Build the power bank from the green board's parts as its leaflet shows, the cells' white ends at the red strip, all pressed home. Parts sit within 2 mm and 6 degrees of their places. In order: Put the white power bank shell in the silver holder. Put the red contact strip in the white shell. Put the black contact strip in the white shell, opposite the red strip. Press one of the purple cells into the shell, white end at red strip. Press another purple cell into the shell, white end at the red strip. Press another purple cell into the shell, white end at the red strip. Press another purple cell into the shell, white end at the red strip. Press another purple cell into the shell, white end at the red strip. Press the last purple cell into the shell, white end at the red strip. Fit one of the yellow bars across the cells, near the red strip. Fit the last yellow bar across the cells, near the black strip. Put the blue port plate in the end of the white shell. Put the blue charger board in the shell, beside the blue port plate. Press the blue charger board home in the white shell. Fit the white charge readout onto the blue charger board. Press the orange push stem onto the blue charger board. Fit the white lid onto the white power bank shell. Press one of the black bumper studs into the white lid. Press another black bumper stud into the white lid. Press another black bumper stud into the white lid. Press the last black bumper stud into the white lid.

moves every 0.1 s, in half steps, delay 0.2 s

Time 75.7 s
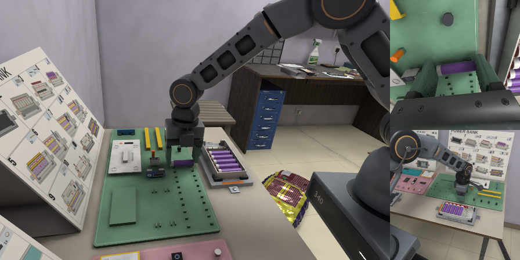C526 R500591390499600500597501523064e563488371

R500500500500500500490
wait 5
R500486500
R503472503
R518460512
R534454525
R551460536
R564474545
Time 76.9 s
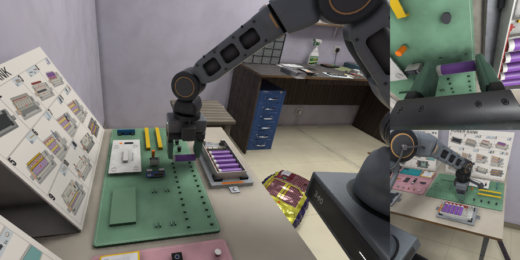C526 R502584392499600500597501523064e569483371

R570488550
R570496550
R560506541
R544512531
R525516517
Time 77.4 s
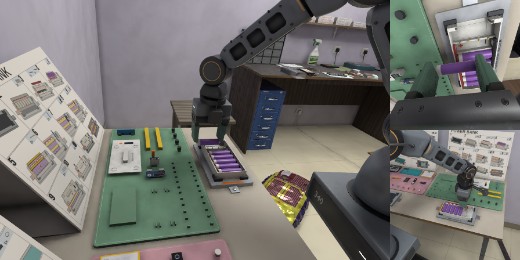C526 R522580406499600500597501522064e580477375

R508514506
hold
R500502500
hold
hold
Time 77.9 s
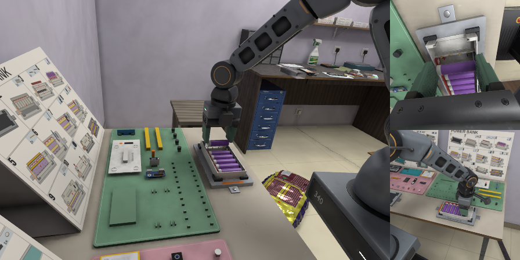C526 R525583408500600500597500523064e580477376

hold
R500504500
R500512500
R500516500499500502500
R500516500
R500514500
R500510500500500500510
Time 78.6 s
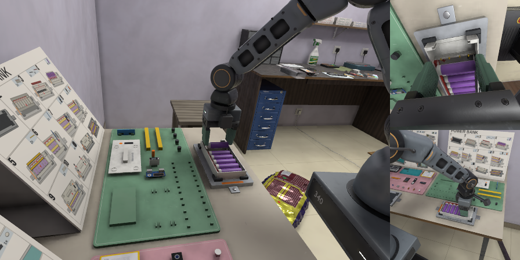C526 R525586408499600500597501523064e579478377

R500504500500500500505
hold
hold
hold
hold
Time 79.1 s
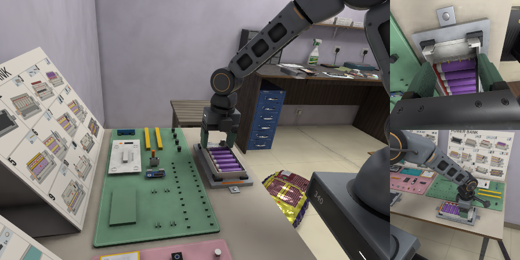C526 R525587408499600500597501523074e578479378

hold
hold
hold
R500500500500500500477
hold
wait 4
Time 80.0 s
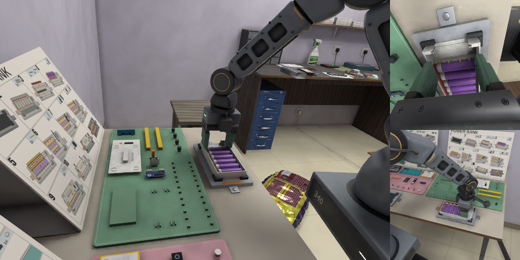C526 R525587408499600500597501523056e578479378

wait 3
R500502500
R500506500501500498500
R500510500
R498512499
R500514500
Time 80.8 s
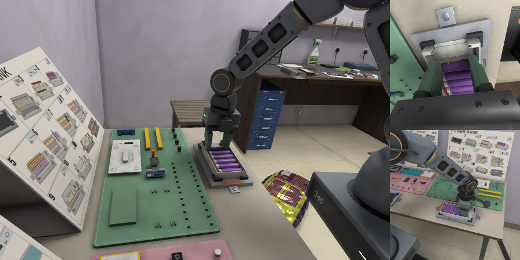C526 R525588408500600500597500523046e577479378

R500516500
hold
hold
R500504500
R494490501
R475476505
